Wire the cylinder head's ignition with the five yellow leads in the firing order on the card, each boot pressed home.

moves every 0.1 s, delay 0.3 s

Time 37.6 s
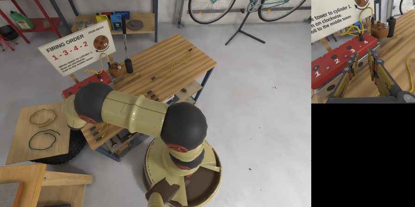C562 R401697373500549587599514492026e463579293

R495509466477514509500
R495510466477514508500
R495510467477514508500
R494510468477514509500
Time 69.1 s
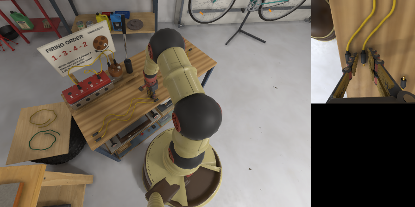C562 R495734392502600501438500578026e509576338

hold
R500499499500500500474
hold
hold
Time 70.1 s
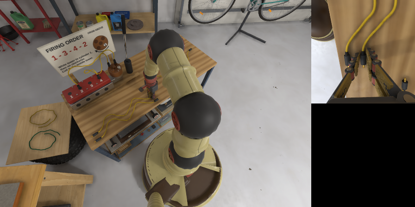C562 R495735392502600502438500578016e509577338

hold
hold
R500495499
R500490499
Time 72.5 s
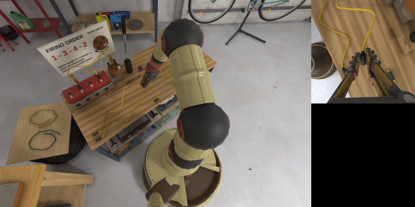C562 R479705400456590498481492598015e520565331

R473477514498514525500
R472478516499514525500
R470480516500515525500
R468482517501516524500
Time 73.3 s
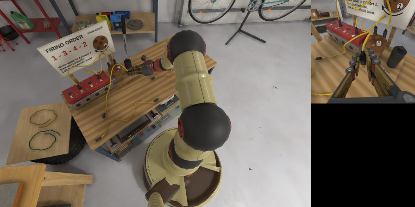C562 R452687415412538528530500595015e522576333

R463496525510520517500
R464499525511520514500
R469503522509516509500
R476505518505510505500
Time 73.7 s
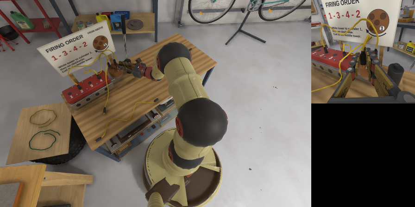C562 R437685427416510554554500584015e512588335

R484504512502505502500
R491502507
hold
hold
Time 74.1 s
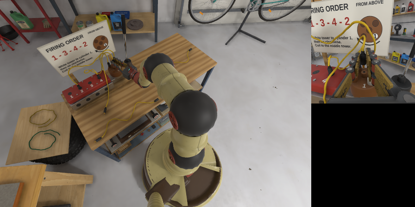C562 R428687434423501564564499577015e503598336

R500498499
hold
Re499507500
hold
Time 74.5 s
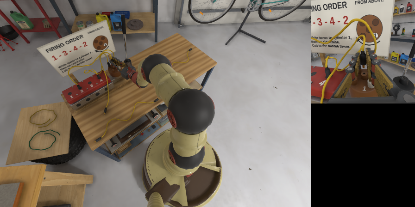C562 R427687435424501565565499576015e502599337

hold
hold
hold
hold
hold
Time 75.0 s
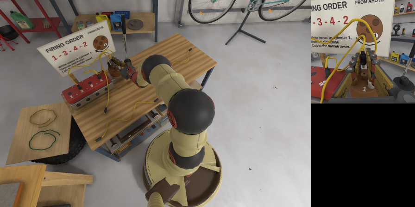C562 R427687435424501565565499576015e502599337

R500501500
R500505500
R501509500
R501510499
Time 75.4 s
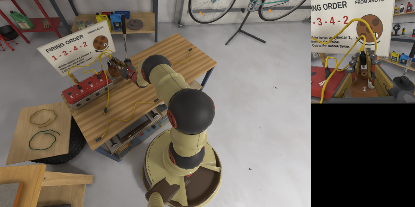C562 R427688435424501565565499576015e502600337

R501508499
R500506499
R501505499
R501504499
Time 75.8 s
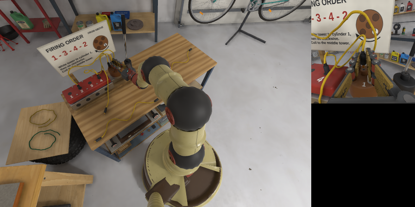C562 R427692435424501565565499576015e502603338

hold
R501501498500500500500
hold
hold
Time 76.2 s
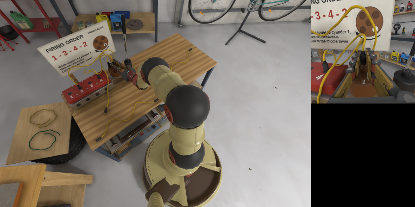C562 R427694435424500565565499576015e501605340

R501504499
R501508499
R501511499
R501512499
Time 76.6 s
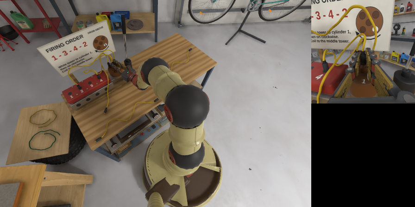C562 R427695436424500564564499576015e501606340

R501514498
R502516497
R504513496
hold
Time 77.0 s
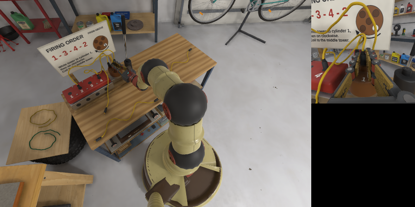C562 R426697437423498564564498577015e500609342

R504507496
R503502497
R502499497
R502497497e501498496
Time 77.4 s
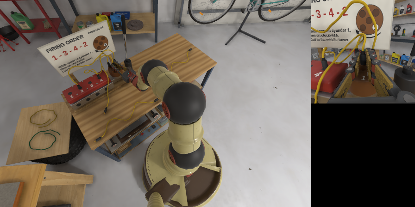C562 R426697436423498564564498577015e500609342

hold
hold
hold
R503497498500500500511
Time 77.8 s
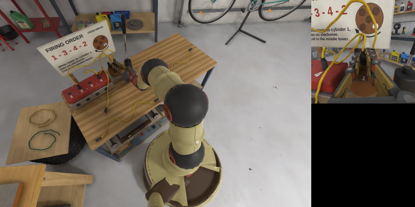C562 R427696435424500565564499576015e501607339

hold
hold
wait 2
R502497498
hold
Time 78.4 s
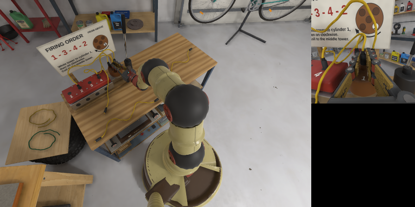C562 R427696435424500564564499576017e502607339

hold
R501498498
R506496493
R512494487500499499500
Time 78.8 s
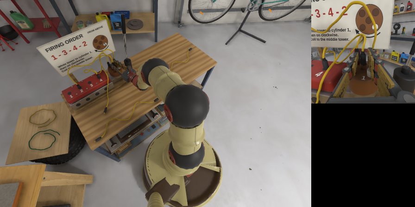C562 R427696435424500565565499576026e501606340

R514492481504496494500
R513489478509492488500
R508488476513487484500
R503487477515485482500
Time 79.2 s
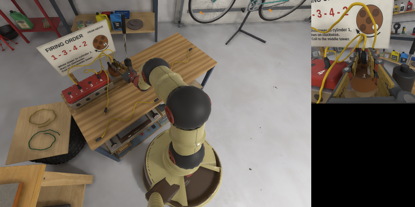C562 R431694430422502563563495578026e504602337

R500488479517484482500
R498487480519483483500
R496487480519483484500
R495487481519483485500
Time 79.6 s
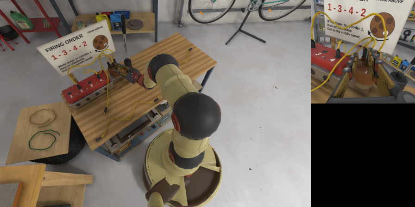C562 R433690421413511548541464584026e510594334

R495487481520483486500
R494488482520483486500
R494489482520483487500
R494489483521482487500
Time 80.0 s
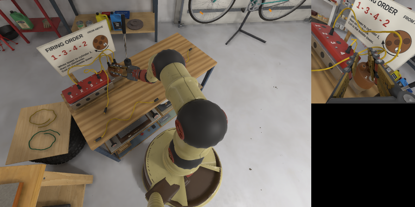C562 R431685413407520530510435575026e513587331

R494490483521482488500
R493489483521482488500
R494492482520482488500
R494492482520482489500
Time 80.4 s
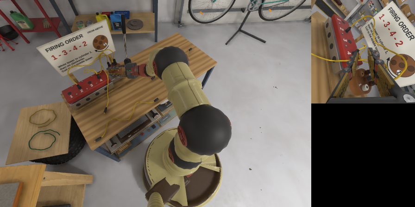C562 R428682407406530516483418555026e513582328

R494495482520481489500
R494496482520481490500
R495498483519481490500
R495499482519480490500
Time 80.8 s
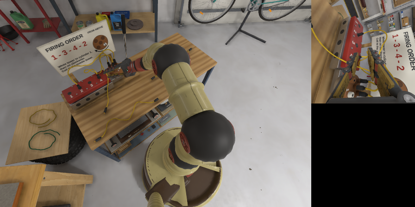C562 R426679399410543503459411520026e512577324

R495501482519480490500
R495504483518480491500
R495504484518480491500
R495506484518479491500
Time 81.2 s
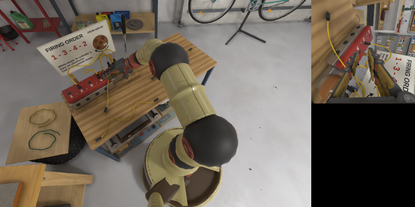C562 R423680391420559491445420476026e510574320

R496507485517479491500
R496508485517478491500
R496509486517478492500
R497509487516478492500
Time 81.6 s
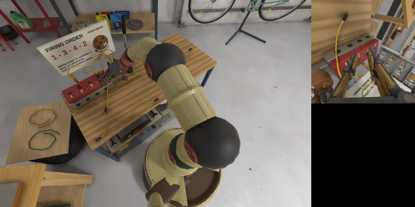C562 R421682385430570486447436443026e506573318

R498510487515478492500
R497509487515477492500
R497509487515476493500
R497509488515476493500
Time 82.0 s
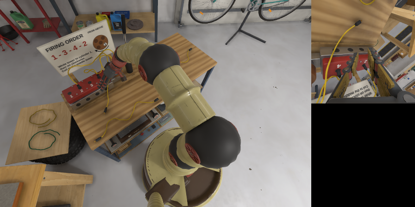C562 R419687380445582484465460416026e502572316

R497510488514477493500
R497509488514476493500
R497509488513475493500
R498509487513475493500
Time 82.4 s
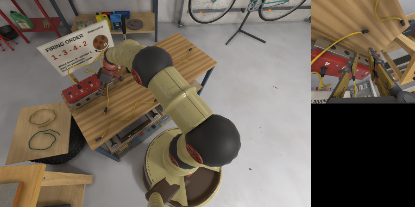C562 R417692374461591486495483402026e498572314

R498510488512476493500
R498510488512476492500
R497509489512475492500
R497509488511474493500
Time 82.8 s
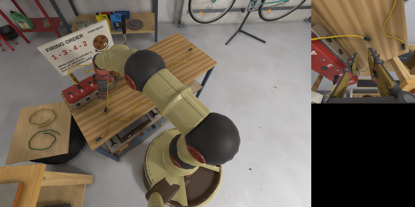C562 R416697369475596492531500405026e493572310

R498509488510474493500
R498508488510475493500
R497508488510475493500
R497509488510474492500
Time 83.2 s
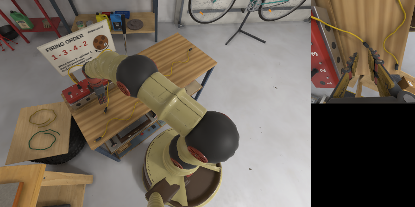C562 R414702365487599502565509425026e489573307

R497509489509474492500
R497509489508474492500
R498508489508476493500
R499507490507479494500
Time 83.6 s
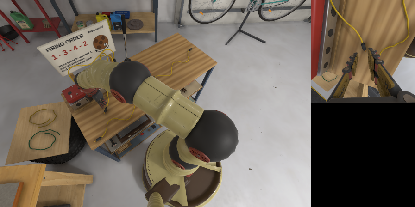C562 R412706360496599513590509457026e484575303

R499504493505484496500
R500502496503490497500
hold
hold
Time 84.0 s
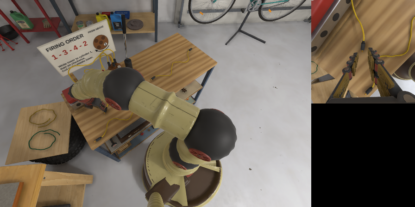C562 R411710356500597524600501492026e482576300

R501498500500500500500
hold
R501499500
R502504503500503500500
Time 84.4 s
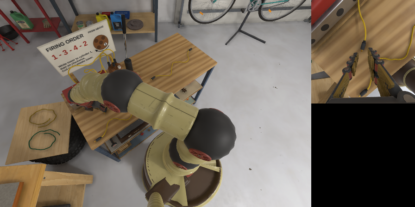C562 R411711355501597525600500496026e481576300

R502510506501507500500
R501520510502512500500
R501527513502516500500
R502531513502518500500
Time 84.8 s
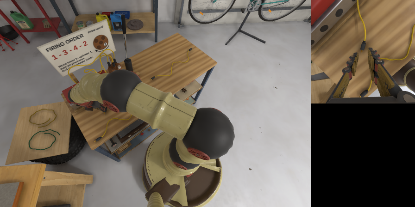C562 R411714357503597526599499489026e479578301

R503530512502517500500
R504525509502510501500
R503518507501503501500
R503511504
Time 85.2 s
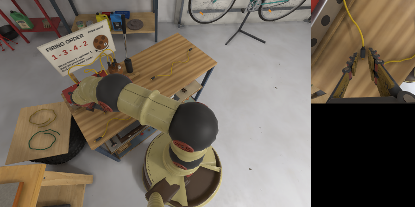C562 R412728363511596526594499465026e472589306

R503507502
R502503501
hold
R501500500501500500474
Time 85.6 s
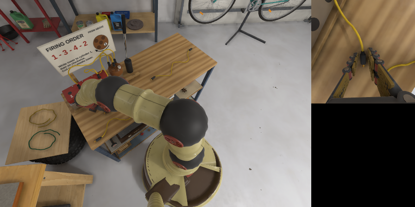C562 R412733364511596526593500464026e470593308

hold
hold
hold
R501500500500500501500
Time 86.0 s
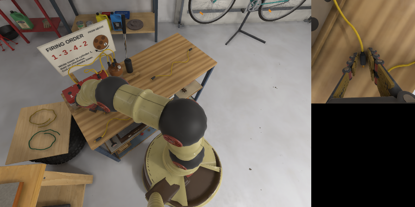C562 R412733365511596527593500464026e470593308

hold
hold
hold
hold
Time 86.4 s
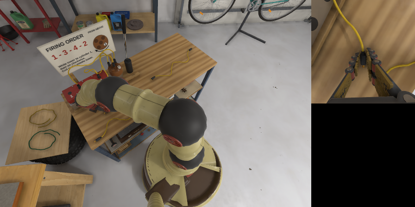C562 R412733365511596526593500464016e470594308

hold
R501497500
R501493500
R501488500
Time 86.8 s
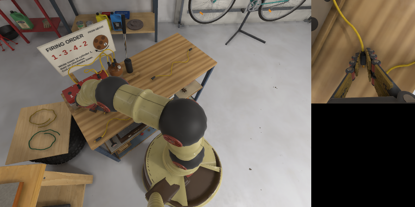C562 R412733365511596527593500464015e470593308

R501484500
R502484500
R502486500
R501490500
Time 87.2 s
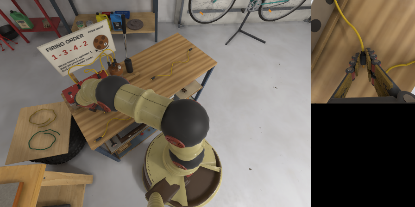C562 R412730364510596527593500464015e471591307

hold
hold
hold
hold
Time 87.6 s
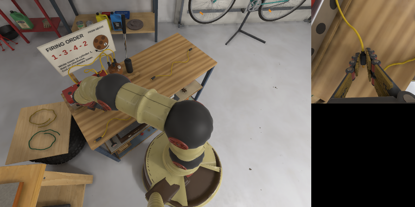C562 R412726365510596527593500464015e472589307

hold
R503497500
hold
hold
R501499500
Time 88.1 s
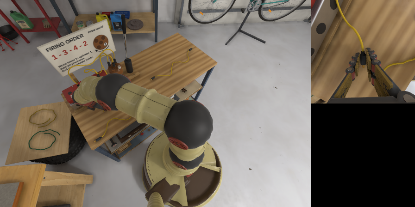C562 R412726365510596527593500464015e473588307

hold
R502497501
R504492504501500500500
R507485509503500499500
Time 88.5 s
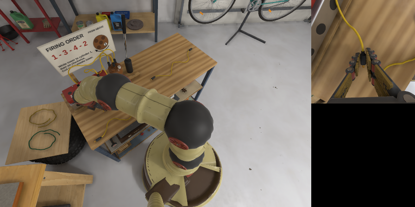C562 R412726365510596527593500464015e472588307

R512473518509497496500
R516463526517493493500
R518458531522492491500
R521458535524492491500
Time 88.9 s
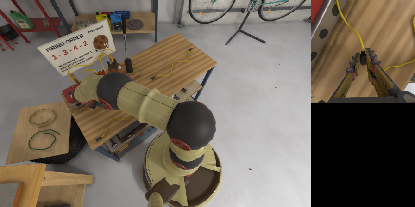C562 R415720369512594533594500466015e475585306

R523459540525492491500
R525462543526492491500e510502497
R526467546525492492500
R527470548524492494500
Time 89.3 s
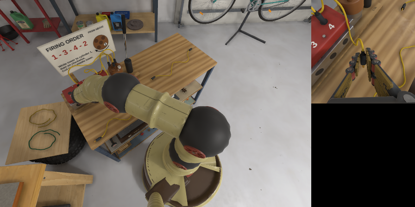C562 R423703384517576562597497478015e481582301

R528474549523492495500
R529478550522492497500
R529481551521491498500
R528483551519490500500
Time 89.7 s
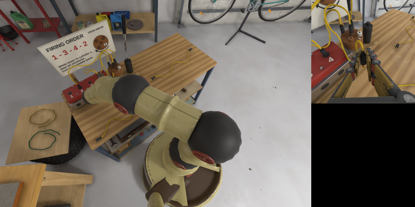C562 R435690407513546588599493489015e488585302

R524486552517490502500
R520492552516490503500
R514498549514489504500
R509501545511489504500
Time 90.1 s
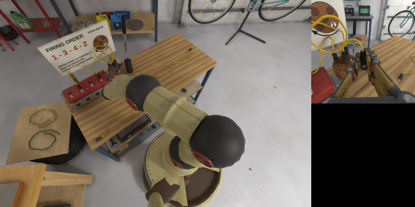C562 R445684430500522598600495501015e494591309

R505503538507493503500
R502505530504496502500
R500504520
R500503511
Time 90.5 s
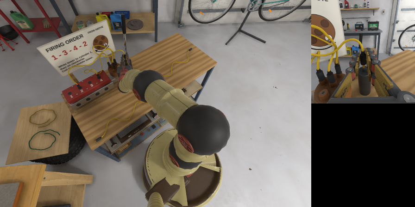C562 R448685448487508599599499513015e496600320

R500500505
hold
hold
hold
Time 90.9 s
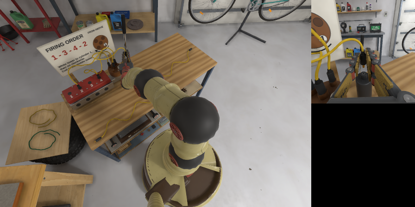C562 R448687452486507599599499514015e496604324

R501502500498500500500
R501506500497500500500
R501509500497500500500
R500510500497500500500
R500509501
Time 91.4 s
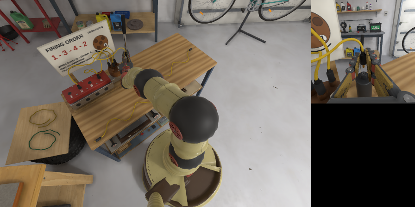C562 R448688453486509599599499514015e496604325

R501507500
R502506499
R501504499
hold
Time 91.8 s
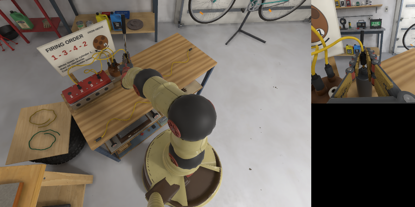C562 R448692453486512598599499514015e495606326

R501501498499500500500
hold
hold
R501504499
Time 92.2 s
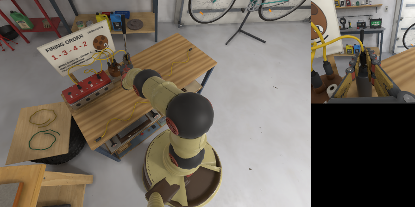C562 R448694453486511598599500514015e495607327

R501508499
R501511498
R501512498
R501515498
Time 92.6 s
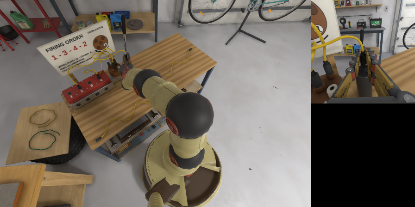C562 R447695454486511598599500514015e494608328

R502516497
R502513496
R502513495
R502508496
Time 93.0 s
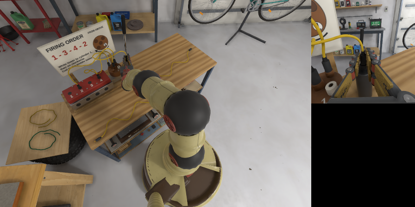C562 R447697454486510599599500514015e493610329

R502502497
R502500498
R502498498
R502497498
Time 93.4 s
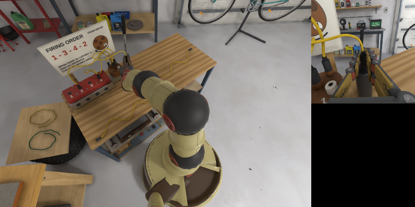C562 R447697454486510599599500514015e493609329

hold
hold
R501497498500500500511
hold
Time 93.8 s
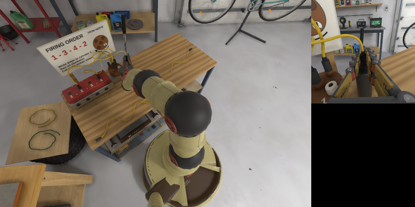C562 R448696453486512598599500514015e495608327

hold
hold
hold
hold
hold
